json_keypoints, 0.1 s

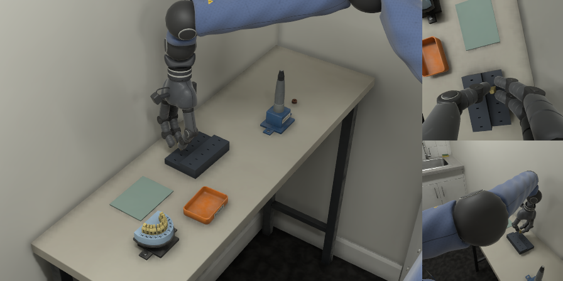R 885 -38 71, -10 14 -99, 99 -5 -11, 7, tips 0 -16 176, 15 12 177, -15 16 178. Base. Camera -181 795 1126, 59 -52 -62, -67 -75 0
{"arm": {"points": [896.4, -55.1, 188.8, 871.1, -37.7, 72.0, 898.0, -39.1, 69.1], "thumb": [0.0, -15.6, 176.4], "index": [15.2, 12.2, 177.4], "middle": [-15.2, 15.7, 178.2]}, "base": [0.0, 0.0, 0.000]}

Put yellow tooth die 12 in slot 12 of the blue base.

{"arm": {"points": [897.6, -50.6, 209.6, 873.0, -37.3, 92.5, 892.8, -34.9, 90.3], "thumb": [0.0, -12.7, 175.4], "index": [15.2, 13.0, 177.8], "middle": [-15.2, 11.8, 177.0]}, "base": [-0.1, 0.2, 0.000]}
